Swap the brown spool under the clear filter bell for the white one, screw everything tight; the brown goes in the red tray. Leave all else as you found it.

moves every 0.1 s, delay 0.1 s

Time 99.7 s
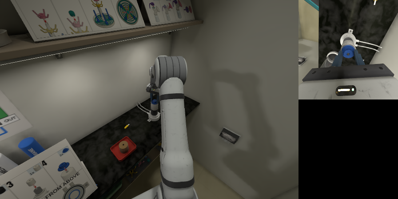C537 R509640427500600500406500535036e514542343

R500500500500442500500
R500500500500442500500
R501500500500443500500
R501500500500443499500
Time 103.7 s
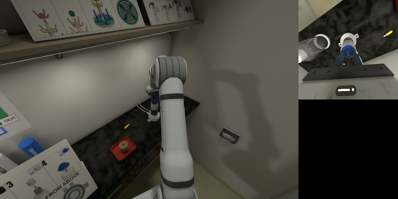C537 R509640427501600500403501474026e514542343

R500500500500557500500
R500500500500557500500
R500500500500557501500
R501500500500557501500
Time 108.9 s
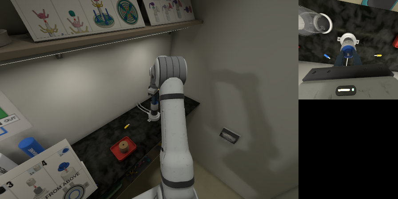C537 R509640427500600500439500421026e514542343

R500500500500554500500
R500500500500554500500
R500500500500554501500
R500500500500553501500
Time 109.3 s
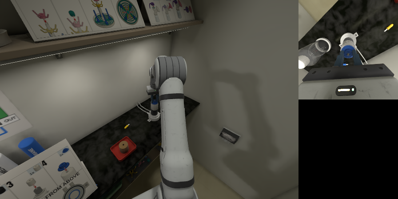C537 R509640427501600500401501487026e514542343

R500500500500553501500
R500500500500551500500
R501500500500541500500
R501500500500528500500
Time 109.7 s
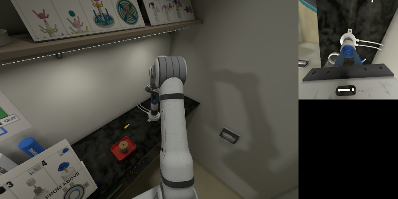C537 R509640427501600500418500558026e514542343

R501500500500521500500
R501500500500520501500
R501500500500520500500
R501500500500520500500
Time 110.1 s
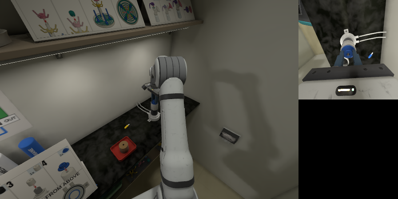C537 R509640427500600500441500581026e514542343

R501500500500520500500
R501499500500520500500
R501499500500520500500
R501499500500520500500
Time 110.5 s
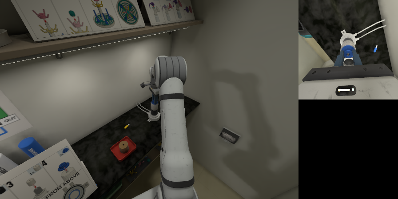C537 R509640427500600500467500594026e514542343

R501499500500515500500
R500500500500498500500
hold
hold
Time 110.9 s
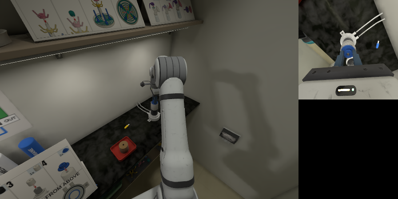C537 R509640427500600500476500597026e514542343

R500500500500499500500
hold
R500500500500501500500
R500500500500508500500
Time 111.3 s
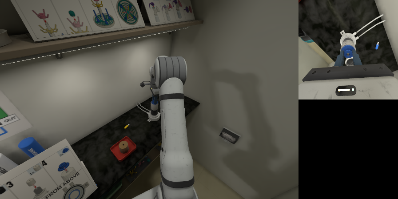C537 R509640427500600500475500597025e514542343

R500500500500516500500
R500500500500514500500
R500500500500507500500
hold
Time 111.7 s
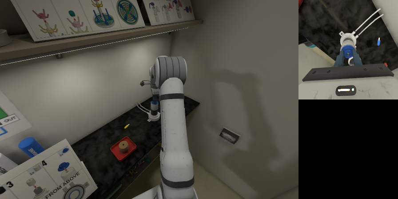C537 R509640427500600500489500599027e514542343

hold
R500500500500501500516
hold
hold
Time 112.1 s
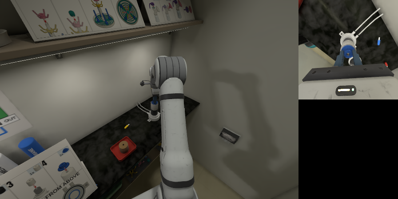C537 R509640427500600500490500599028e514542343

hold
hold
hold
hold
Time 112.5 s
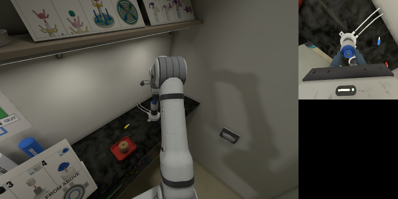C537 R509640427500600500491500600042e514542343

hold
R500490499500500500540
R501480500500499500540
R507475502500492500540
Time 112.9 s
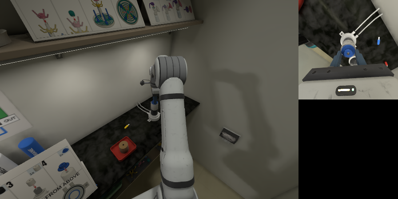C537 R509638427500600500491500600044e514542342

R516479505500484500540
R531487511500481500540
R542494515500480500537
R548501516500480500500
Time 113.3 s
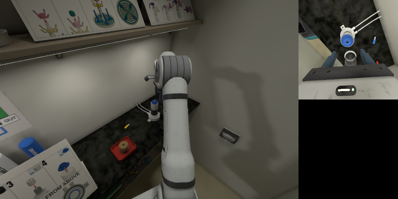C537 R519630430500600500469500595081e517541342

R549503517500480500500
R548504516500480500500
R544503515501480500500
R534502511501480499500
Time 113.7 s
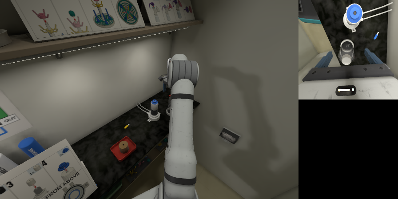C537 R539632437499600499443500582104e526547348

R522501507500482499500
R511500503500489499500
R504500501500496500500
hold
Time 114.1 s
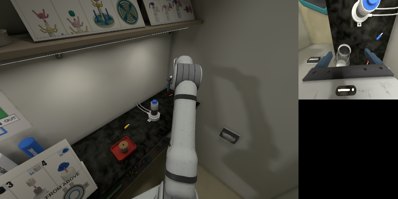C537 R547632439500600500427500568104e531551351

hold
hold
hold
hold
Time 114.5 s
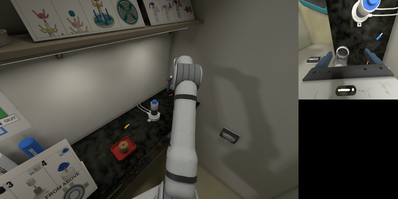C537 R547632439500600500427500568104e531551351

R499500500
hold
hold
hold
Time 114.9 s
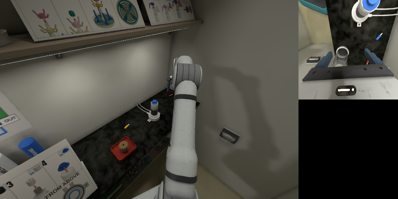C537 R547632439500600500427500568104e531551351

R509499503500492500500
R519499505500484500500
R523500507501480500500
R519501505500481500500
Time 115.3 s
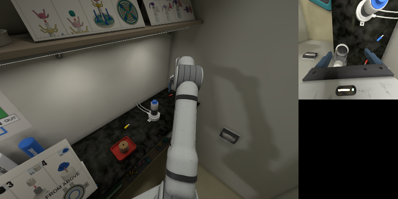C537 R552632441500600500417500556104e533553352

R511500503500488500500
hold
hold
hold
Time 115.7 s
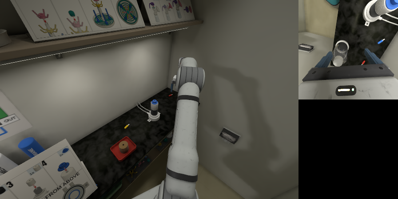C537 R556632442500600500410500544104e535555353

R508499503500492499500
R517500506500484499500
R527500510500480500500
R531500512500480500500
